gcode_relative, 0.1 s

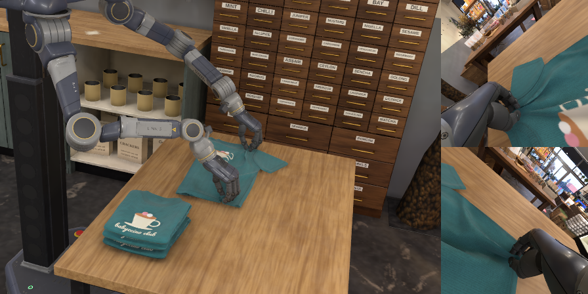R 618 -143 814, 3 1 -100, 100 1 3, 1, tips 16 43 122, 20 59 124, 4 58 124, -12 56 122, -27 58 109. L 610 214 816, 2 0 -100, -100 -2 -2, 1, tips 16 -42 122, 21 -57 125, 4 -58 125, -12 -54 121, -27 -56 110. Base. Camera 897 -1462 1642, -20 87 -44, 96 27 9

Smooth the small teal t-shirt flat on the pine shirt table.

T1 G91 G1 X-0.8 Y0.4 Z2.3 A0.0 B0.0 C0.0 S0.0
T2 G91 G1 X-0.5 Y-0.6 Z2.3 A0.0 B0.0 C0.0 S0.0
T2 M100 (thumb) 0.1 -1.0 -0.6
T2 M100 (index) -0.8 2.2 -0.5
T2 M100 (little) -0.2 1.4 0.0
